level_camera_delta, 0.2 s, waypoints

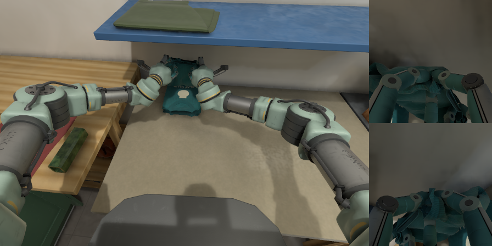R 60 404 681, -11 8 99, -1 100 -9, 6, tips 0 -12 145, 10 4 145, -9 4 145. L -62 402 693, 31 9 95, 1 -100 9, 4, tips 0 10 145, 8 -5 144, -10 -4 145. Base. Head 3 49. Camera 591, 0 75 66, 100 0 0

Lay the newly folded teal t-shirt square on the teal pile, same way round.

R498509488498499500494t500504498i491497495m508496496 L498509488498499501496t500488493i485510490m519509488 B500500500
